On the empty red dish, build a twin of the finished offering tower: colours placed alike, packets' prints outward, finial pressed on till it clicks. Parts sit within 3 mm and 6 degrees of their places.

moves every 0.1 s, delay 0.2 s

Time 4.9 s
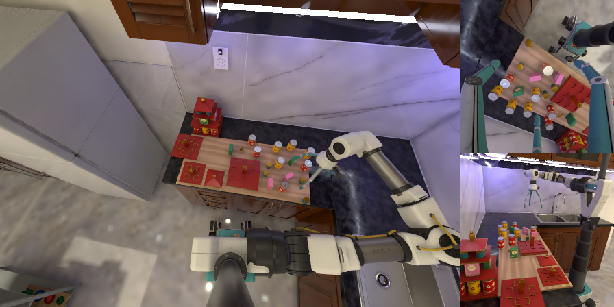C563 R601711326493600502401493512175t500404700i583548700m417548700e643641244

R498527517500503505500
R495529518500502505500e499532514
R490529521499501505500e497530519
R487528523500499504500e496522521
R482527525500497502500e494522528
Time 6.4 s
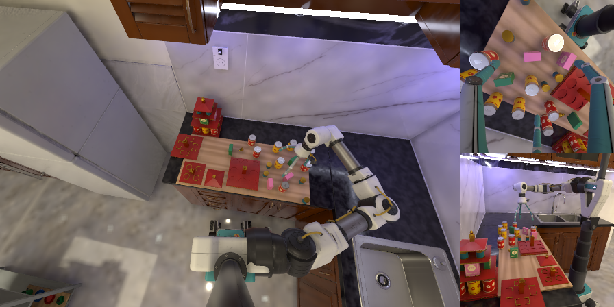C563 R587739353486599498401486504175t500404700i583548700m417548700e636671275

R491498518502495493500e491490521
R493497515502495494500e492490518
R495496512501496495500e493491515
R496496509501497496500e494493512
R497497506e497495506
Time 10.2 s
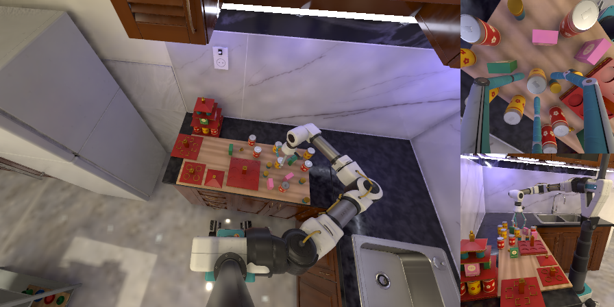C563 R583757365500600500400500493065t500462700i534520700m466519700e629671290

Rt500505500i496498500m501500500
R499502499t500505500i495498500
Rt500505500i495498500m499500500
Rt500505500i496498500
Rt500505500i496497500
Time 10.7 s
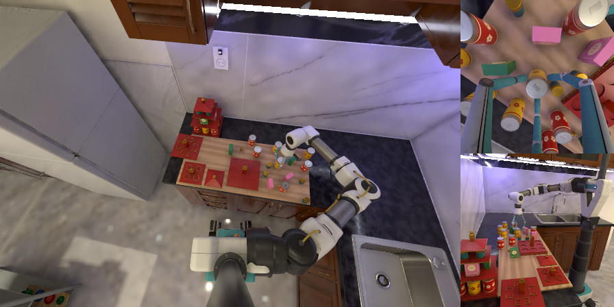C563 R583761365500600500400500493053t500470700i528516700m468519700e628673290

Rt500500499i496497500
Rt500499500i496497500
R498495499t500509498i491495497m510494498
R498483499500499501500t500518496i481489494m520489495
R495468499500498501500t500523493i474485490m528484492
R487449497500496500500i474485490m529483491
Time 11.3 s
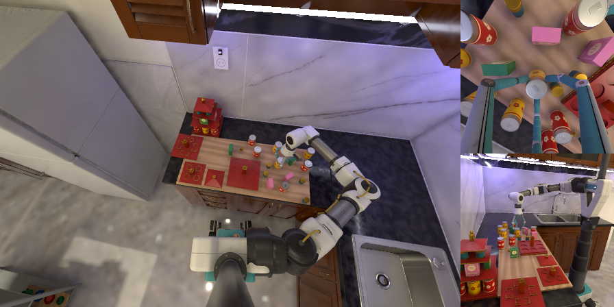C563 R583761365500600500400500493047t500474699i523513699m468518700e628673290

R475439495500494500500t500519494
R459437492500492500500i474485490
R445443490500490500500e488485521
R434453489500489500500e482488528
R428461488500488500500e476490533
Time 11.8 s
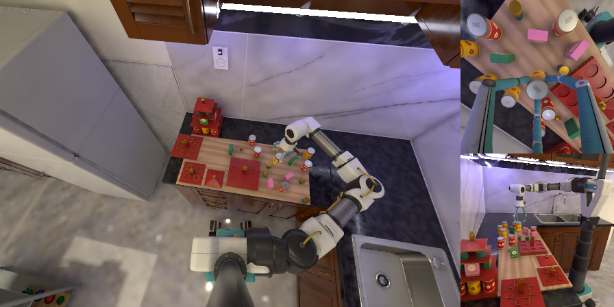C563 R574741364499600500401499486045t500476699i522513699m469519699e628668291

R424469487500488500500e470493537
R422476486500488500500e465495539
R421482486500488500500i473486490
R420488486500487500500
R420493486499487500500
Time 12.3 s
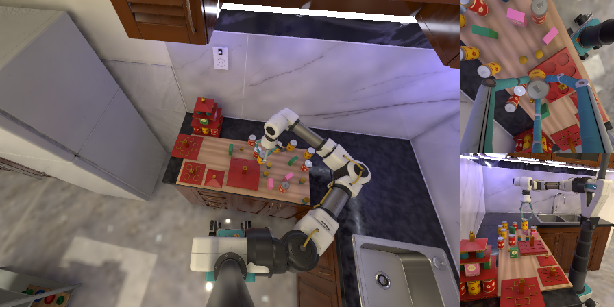C563 R546727359500600500405500470045t500476699i522513699m469519699e618663305

R421499486500488500500
R428505487500490501500
R440514489500491501500
R460525492500493501500
R478538495500494501500
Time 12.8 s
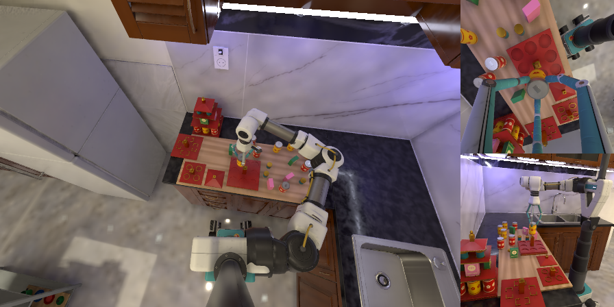C563 R515726354500600500411500454045t500476699i522513699m468519699e599664321

R492551497500494500500
R498558498500494500500
R499552498i473487490m529484491
R499539498
R499521499
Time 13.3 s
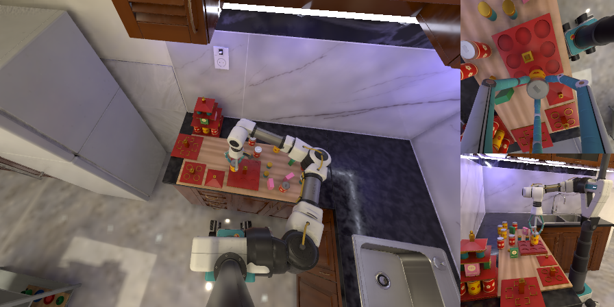C563 R508744353500600499416500446045t500476699i522513699m468519699e592672324

R499509499
hold
hold
R499499498501500500500
hold
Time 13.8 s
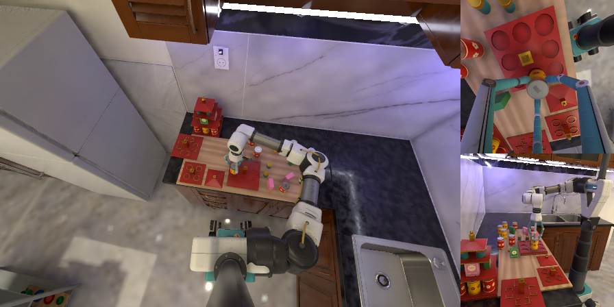C563 R508753353500600499416499445045t500476698i522514699m469519699e591677323

hold
R501501501500500501500
R503503503500500502500
R503505503
R502505501500500502500
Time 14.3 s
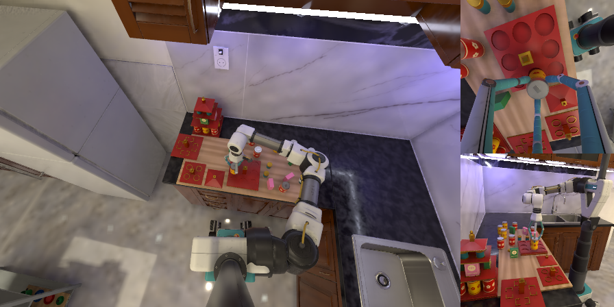C563 R508753353499600500416499445045t500476698i522514699m469519699e592678322

hold
R499502499t500518495i472488490m529485491
R498502499
R499504499
R499504499
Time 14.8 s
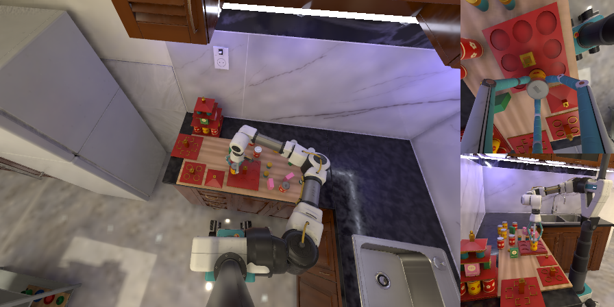C563 R509755354497600500416498445045t500476698i522514699m468519699e593679321

R499504499
hold
hold
hold
Rt500513497i479491493m522489494
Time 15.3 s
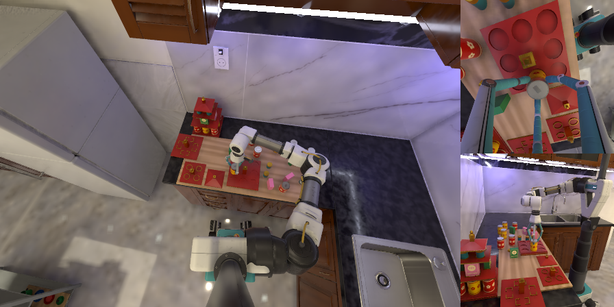C563 R509757354497600500416498445045t500476698i522514699m468519699e593680321

Rt500504499i493497498m508496499
Rt500499500i501500500m499500500
R499498498t500499500i501501500m499500500
R499496498t500498500i501501500m499501500
R499493499t500498500i502501500m499501500
R499483499t500493500i506503500m496503500
R499473499t500486501i512506500m491505500
R500466500t500487501i511505500m492503500e504481503
R504465502m497501500
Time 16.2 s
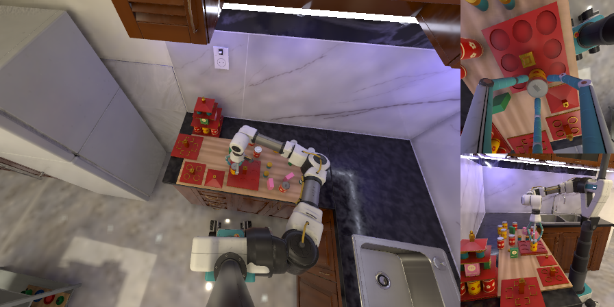C563 R509754354497600500416497445058t500469699i528517700m463522700e593679321

R515472508m501499500
R529480515t500499500m503498500
R545489524500500499500m504497500
R556493531m504497500
R564497536
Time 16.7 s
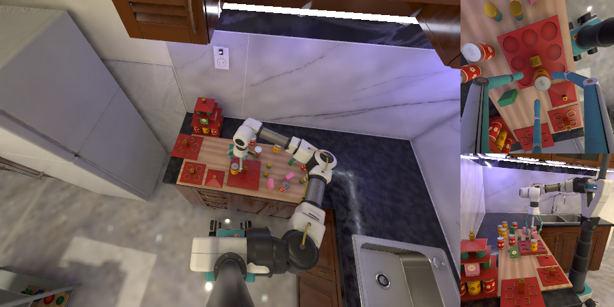C563 R515743357497600500416498445074t500458700i536521699m460523700e597672321

R566499537500499499500
R567501537
R567502537
R567503537
R567505537
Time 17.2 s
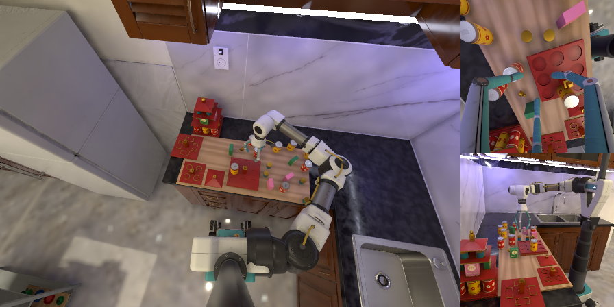C563 R540743371498600499417498444072t500458700i536521699m463521700e608670314

R567507537501500498500
R566509536
R563512534
R558514531501499499500
R545516524
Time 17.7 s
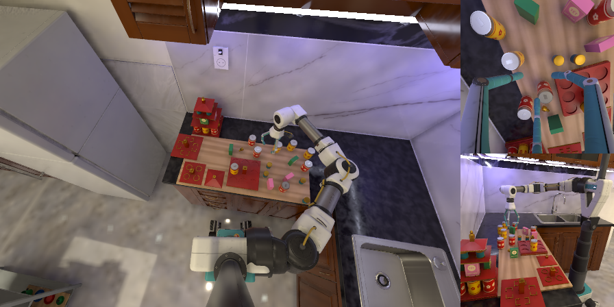C563 R568746387499600499417499444072t500458700i536521699m463521700e612669310

R531516516
R515511508
R506506503
hold
hold
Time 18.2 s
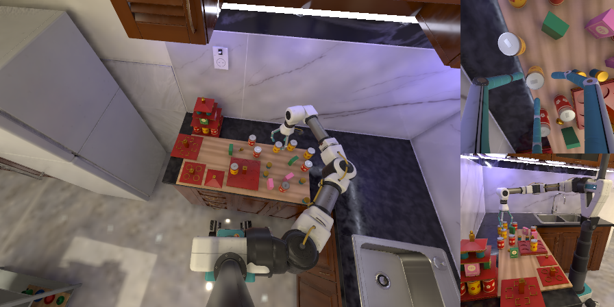C563 R583752395499600500417499444072t500458700i536521699m463521700e611670310

hold
R499506500500500499500t500503500i498498500m503499500
R500514501t500505500i496497500m505498500
R499519501t500505500m505498500
R499519501t500505500i496498500m505497500
R499514500t500505500i496498500m505497500
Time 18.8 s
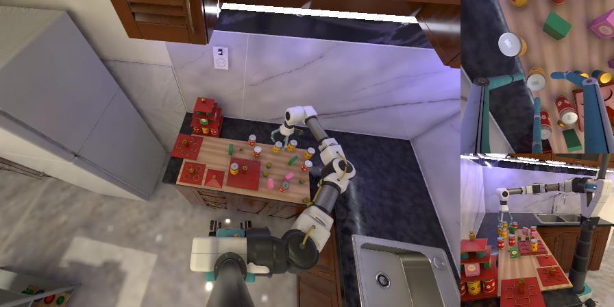C563 R583754396500600500417500444067t500461700i535520700m465520700e610671311

R500509499t500505500i496498500m505497500
R499505499t500505500i496498500m505497500
R499502498t500505500i495497500m500500499
Rt500505500
Rt500501500i495497500
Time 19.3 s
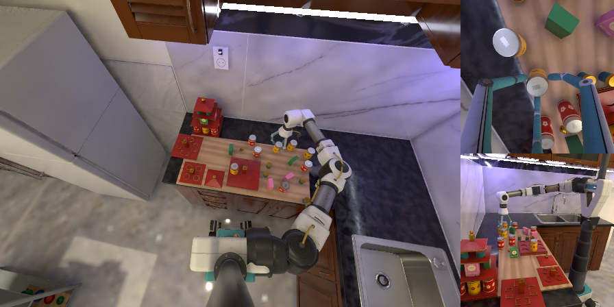C563 R584760396500600500417500444052t500469700i529517700m472517700e609674311

Rt500505499i495497499m509495499
R499496499t500513496i485492495m520488495
R499486499t500521493i476487491m528484491
R497473497t500521494i474486491m528483491
R491455491
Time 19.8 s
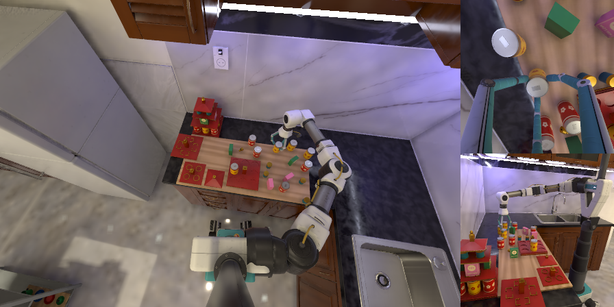C563 R584761396500600500417500444046t500473699i525514699m472517699e609674311

R482443483
R470441472500499500500
R461446461e516479489
R453456453499498500500
R448464448
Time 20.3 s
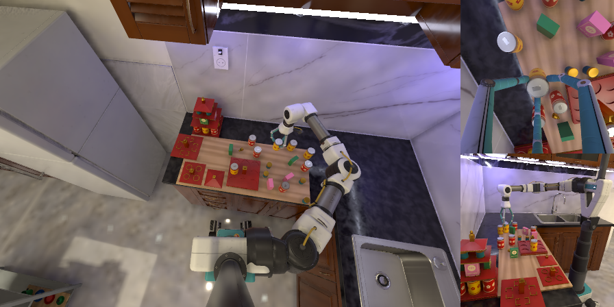C563 R578743391500600500418500443045t500474699i524515699m472517699e613668309

R445473445499498500500
R443479444499498500500
R442485443499498500500
R442488443499498500500
R442492443499498500500
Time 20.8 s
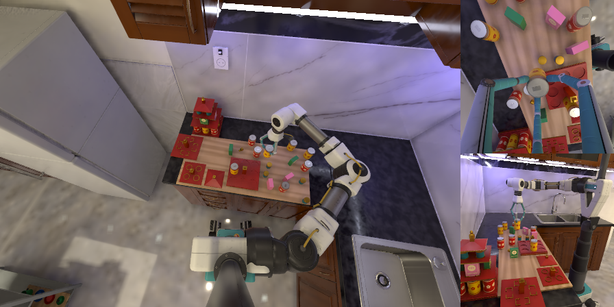C563 R557730370501600501419501441045t500474699i524515699m472517699e618663306

R442494442499498501500
R443498443499498501500e485504513
R444500444e481505516
R450504450499498500500e480504517
R459508458
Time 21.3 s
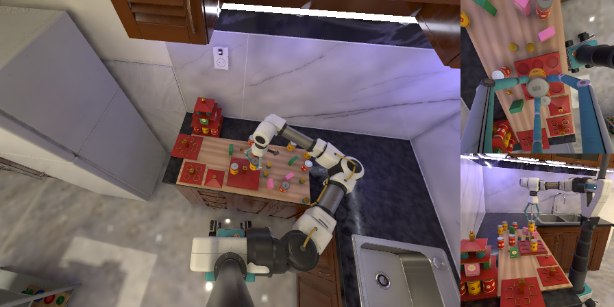C563 R534728348501600501421501439045t500474699i524515699m472517699e614664309

R473518472t500519495i474487491
R485530485
R494545494
R499554498500499501500
R500551499
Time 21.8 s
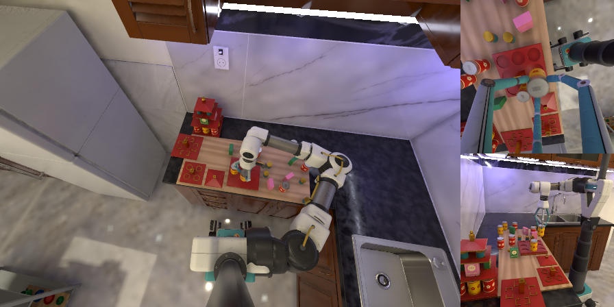C563 R522735335501600500422501438045t500474699i524515699m472517699e607667315

R500540498
R499523499
hold
R499502499
hold
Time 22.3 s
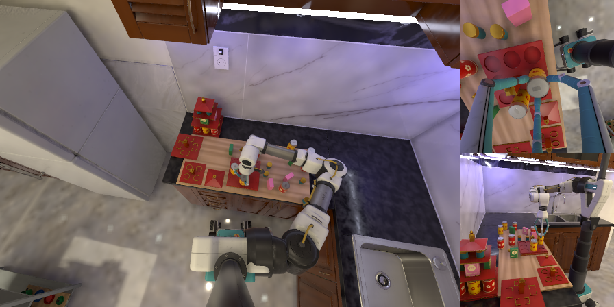C563 R521753334500600500422500437045t500474699i524515699m472517699e607676313

hold
R499500500500500501500
R499502502499500502500
R499504502
R499506501
R499506499
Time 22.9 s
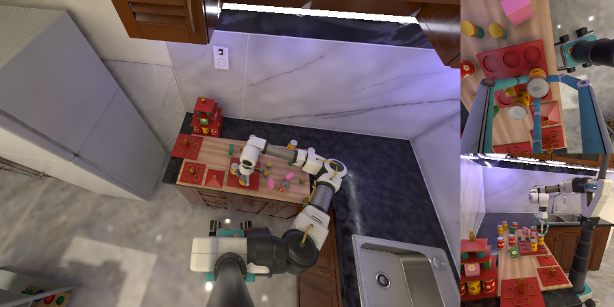C563 R521754335499600500422499437045t500474699i524515699m472517699e607677313

R499506498
R499504498
R499504499
hold
Rt499518495i474486491m528484491
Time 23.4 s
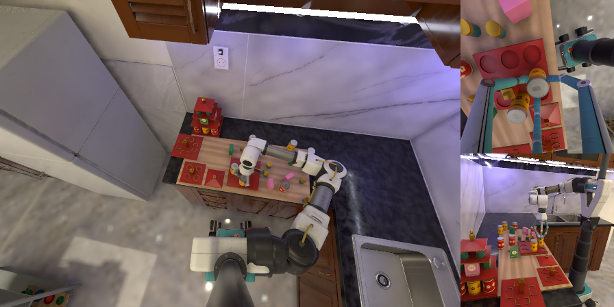C563 R521757335498600499422498437045t500474699i524515699m472517699e607678312

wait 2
Rt500509498i487493496m515492496
R499499499t500500501i499500500m500499500
Rt500499500i501500500m499500500
R499498499t500499500i501501500m499501500
R499497499t500498499i501501500m499501500
R499493499t500498500i502501500m498501500
R499482499t500490500i507504500m493503500
R499471500t500488501i510505500m492504500
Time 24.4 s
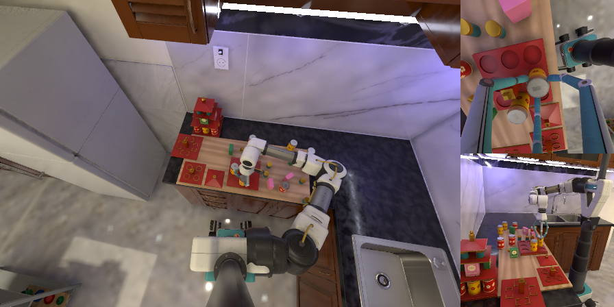C563 R521757335498600499422498437051t500471699i526517699m469518699e608679312

R503463507m495503500
R508462517t500496500i504501500m499500500
R517461535e507475500
R525464551500499499500t500499500
R531470564m501500500
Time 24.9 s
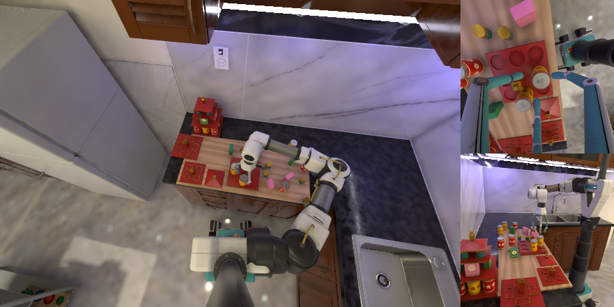C563 R523745339498600499422498437072t500458699i536521699m462522699e609674313

R535480570501499499500
R536495572501499499500
R536509571
R533526565501499499500
R529537557
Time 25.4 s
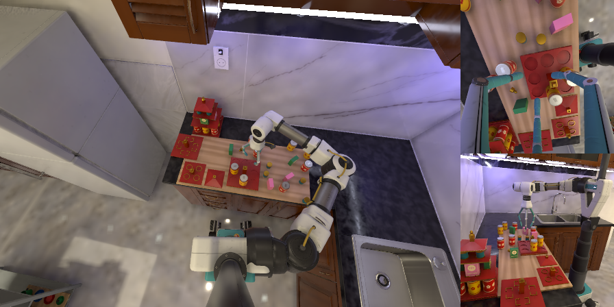C563 R536737365499600499423498436072t500457699i536521699m463521700e609667313

R522540542502499498500
R515535528
R507522515
hold
R499502501501500500500
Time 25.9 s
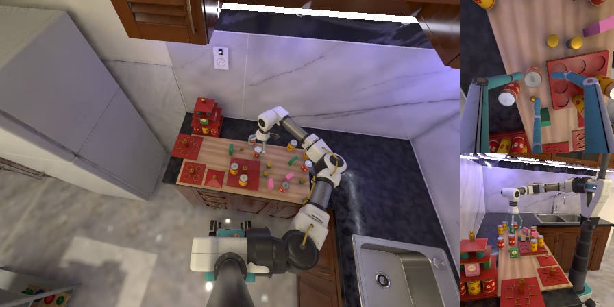C563 R547750384500600499424500435072t500457699i536521699m463521700e604671316

hold
hold
hold
R499507501t500505500i496498500m504497500
R499516503
R499522503t500505500i496498500m504497500
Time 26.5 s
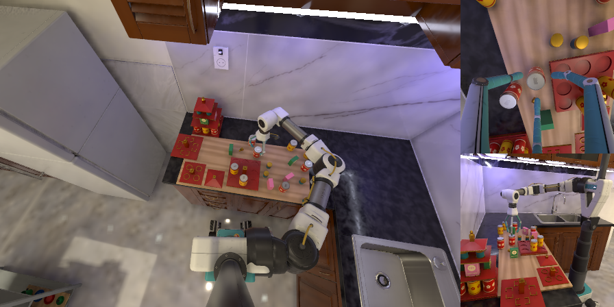C563 R547752386500600500424500435071t500458699i536521699m463521700e603672317

R500521501t500505500i496497500m505498500
R500516500t500505500i496497500m505498500
R500510499t500505500i496497500m505498500
R499505499t500505500i496498500m504497500
Rt500505500i496498500m500499500
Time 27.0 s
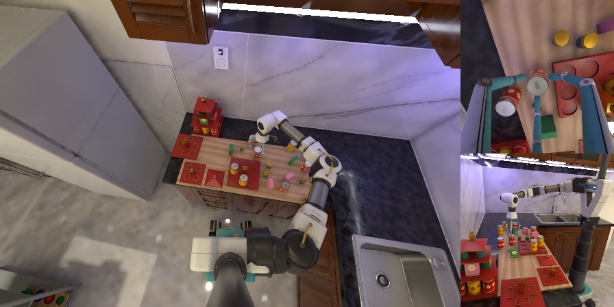C563 R547760387500600500424500435055t500467700i530517699m471517700e602675317

Rt500505500i496498500m499500500
Rt500500499i499500500
Rt500507498i491495498m512493497
R499497499t500515496i481489494m523487494
R499487499t500521494i474485491m529483490
R498473497
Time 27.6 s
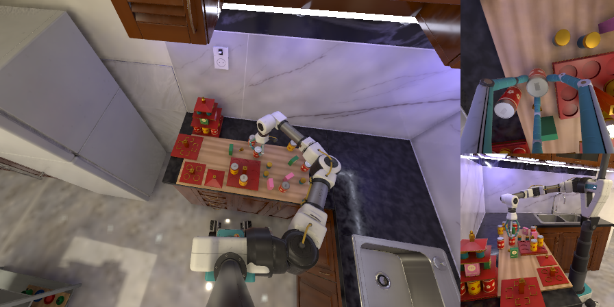C563 R547761387500600500424500435047t500472699i525515699m472516699e601676317

R494455493i474486491
R488441486500499500500
R478436476500498500500
R470438466500497500500
R462447456500497500500
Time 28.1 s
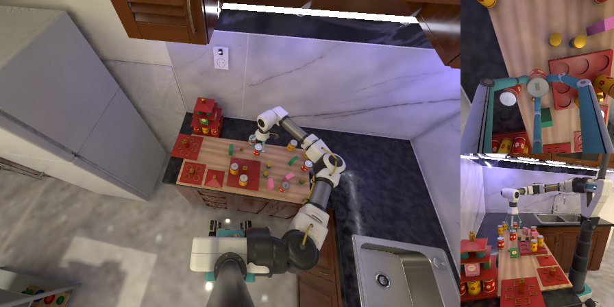C563 R545747384500600500424500435045t500473698i525514699m473516699e603671316

R457455450e499483503
R453465445499498500500e497487504
R451474442499497500500
R449484440499497500500
R448492440499497500500
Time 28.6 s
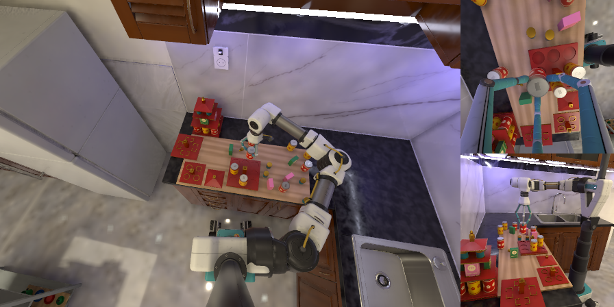C563 R530728367500600501426501433045t500473698i525514699m473516699e604663317

R449503441
R453514445499498500500
R463528456499498500500
R473538468i473487491m527482491
R485549482
